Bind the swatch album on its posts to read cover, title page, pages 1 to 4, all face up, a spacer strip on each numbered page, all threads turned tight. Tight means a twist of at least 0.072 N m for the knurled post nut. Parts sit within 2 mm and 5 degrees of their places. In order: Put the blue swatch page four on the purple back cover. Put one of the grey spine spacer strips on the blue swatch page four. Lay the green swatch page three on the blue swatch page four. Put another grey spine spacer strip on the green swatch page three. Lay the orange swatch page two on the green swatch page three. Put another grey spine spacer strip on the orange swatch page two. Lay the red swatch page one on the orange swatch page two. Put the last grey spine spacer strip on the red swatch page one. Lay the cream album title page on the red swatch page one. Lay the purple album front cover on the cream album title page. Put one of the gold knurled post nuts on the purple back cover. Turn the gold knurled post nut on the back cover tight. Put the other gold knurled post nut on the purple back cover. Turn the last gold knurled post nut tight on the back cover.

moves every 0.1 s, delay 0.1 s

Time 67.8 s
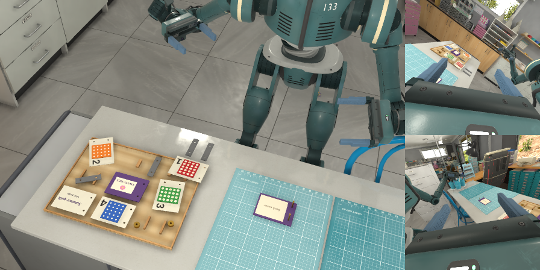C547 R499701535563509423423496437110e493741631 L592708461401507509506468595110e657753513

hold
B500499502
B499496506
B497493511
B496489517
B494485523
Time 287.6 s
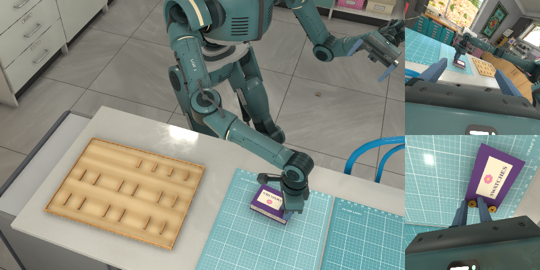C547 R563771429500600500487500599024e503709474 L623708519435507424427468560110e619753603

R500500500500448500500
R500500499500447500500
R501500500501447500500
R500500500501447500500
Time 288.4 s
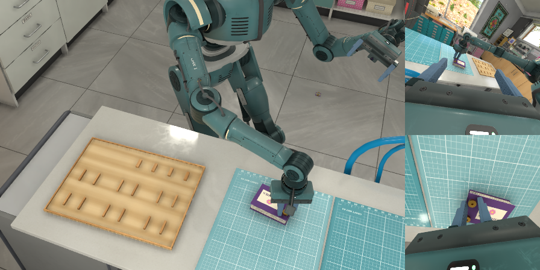C547 R562771429500600499401500490024e502707474 L623708519435507424427468560110e619753603

R500500499500447500500
R500500500501448500500
R500500500501448500500
R500500500501447499500
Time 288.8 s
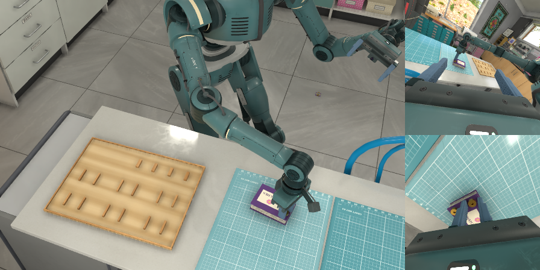C547 R562770429500600500436499423024e502706474 L623708519435507424427468560110e619753603

R501500500501447499500
R500500500500447499500
R500500500500447500500
R500500500500447500500
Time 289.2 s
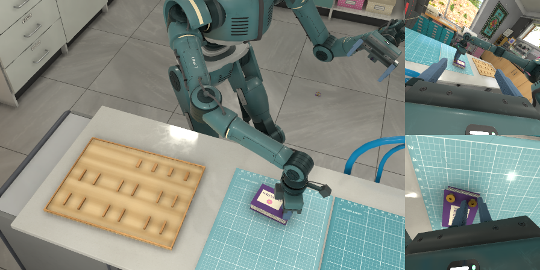C547 R562771429500600499508499400024e502706473 L623708519435507424427468560110e619753603

R500499500501448500500
R500499500501447499500
R500500500501447499500
R500500500500459500500
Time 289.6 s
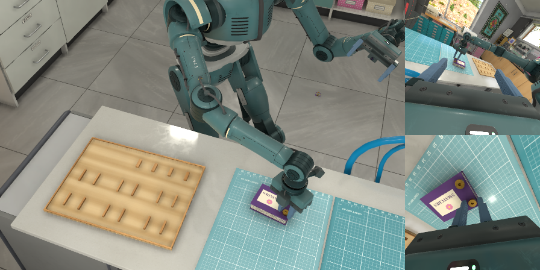C547 R562770429500600500575500434024e502705473 L623708519435507424427468560110e619753603

R500500500500479500500
hold
hold
R500500500500501500485
hold
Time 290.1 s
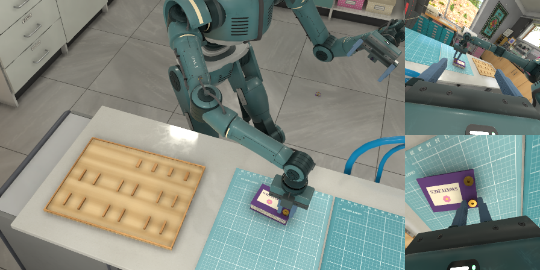C547 R562770429500600500591500458024e502705473 L623708519435507424427468560110e619753603

hold
hold
hold
hold
R500500500500512500500
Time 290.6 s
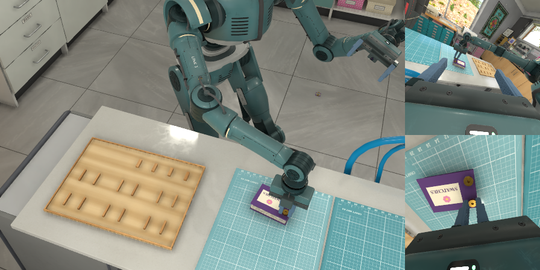C547 R562770429500600500591500458016e502705473 L623708519435507424427468560110e619753603

R500500500500534500500
R500500500499550501500
R500500500499556501500
R500500500499557500500
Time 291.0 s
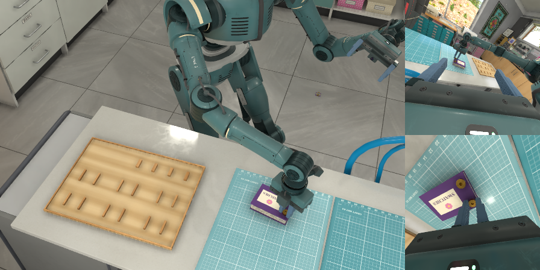C547 R562770429500600500565500424016e502705473 L623708519435507424427468560110e619753603

R500500500500557500500
R500500500500557500500
R500500500499557501500
R500501500499556501500
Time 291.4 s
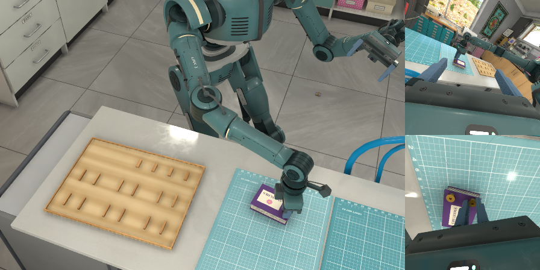C547 R562770429500600500488500401016e502705473 L623708519435507424427468560110e619753603

R500501500499555500500
R500502500500555500500
R500502500500556500500
R500503500500555501500
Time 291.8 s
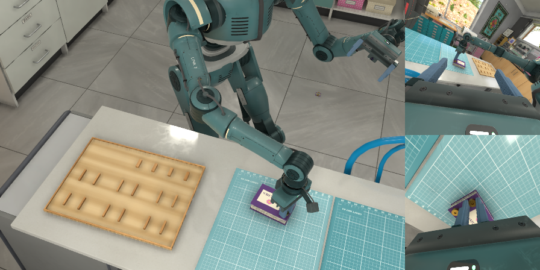C547 R562770429500600499419500441016e502706473 L623708519435507424427468560110e619753603

R500504500499554501500
R500504500499543501500
R500504500500522500500
hold
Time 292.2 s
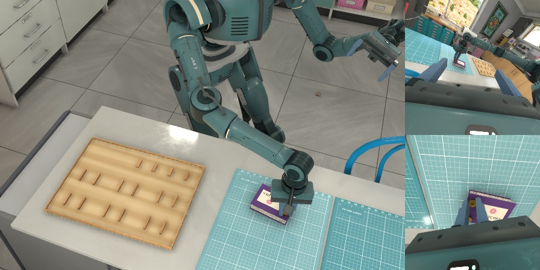C547 R563770429500600499401500514016e502707474 L623708519435507424427469560110e619753603

hold
R500503501500512500500
R500503501500522500500
R500503500500517500500
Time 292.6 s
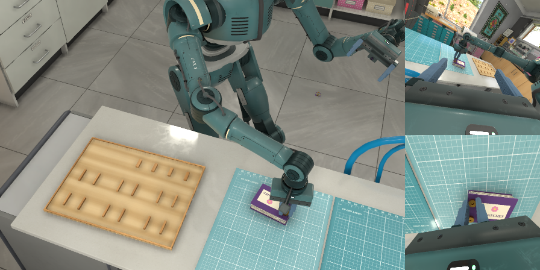C547 R563771429500600499404501527017e502707474 L623708519435507424427468560110e619753603

hold
hold
R500502500
R500501500500500500510
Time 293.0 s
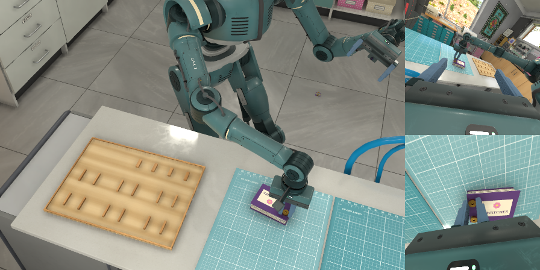C547 R563771429500600499407501536017e502707474 L623708519435507424427468560110e619753603

R500500500500500500509
hold
hold
hold
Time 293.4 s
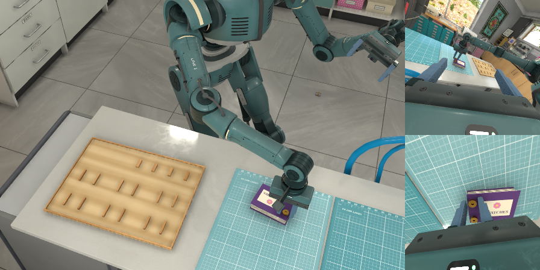C547 R563771429500600499407501537026e502707474 L623708519435507424427468560110e619753603

hold
R500493500
R499485501500499501540
R498477503497496501540
R497473505494492502540
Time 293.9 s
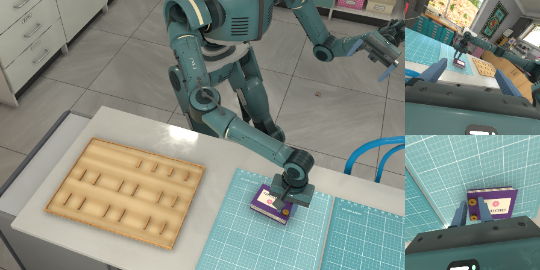C547 R562768429500600499407500536031e502706473 L623708519435507424427468560110e619753603

R495476506491489503540
R495484507490487503540
R494489508489485503540
R494490508488485502533
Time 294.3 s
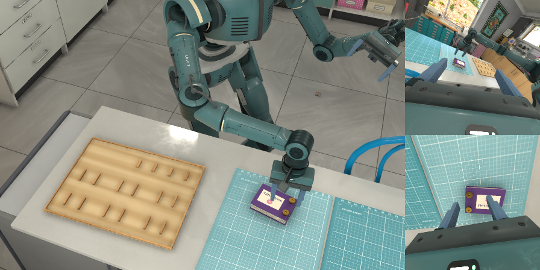C547 R561758432498599487402501522067e494701471 L623708519435507424427468560110e619753603

R495491508488485502500
R495491508488485501500
R494491508488485500500
R494490509488485499500
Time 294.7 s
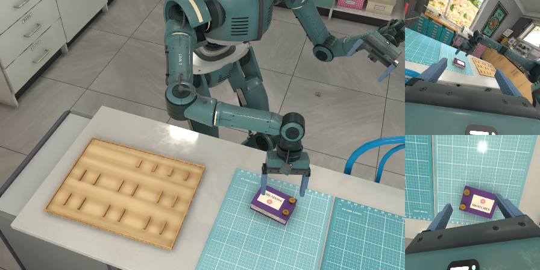C547 R558754436501594467400500497100e482699470 L623708519435507424427468560110e619753603

R495491509488485499500
R495491508488485498500
R494491508488485498500
R494491508489486497500
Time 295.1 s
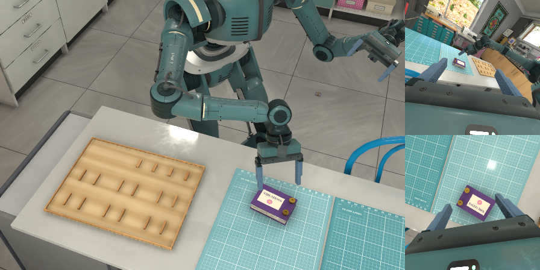C547 R556750439511588453403500477100e474698471 L623708519435507424427468560110e619753603

R494491508489486496500
R494491507489485496500
R495492507490486496500
R496494506492488496500
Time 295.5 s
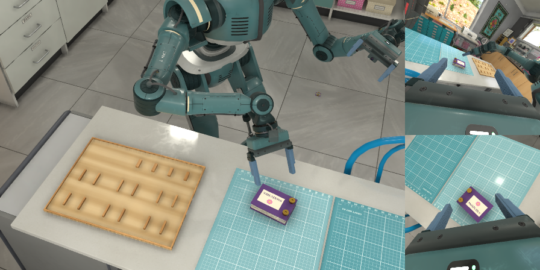C547 R553746443527578443410500456100e463698473 L623708519435507424427468560110e619753603

R497496505494492497500
R498497503497495498500
R499498501499498499500
hold
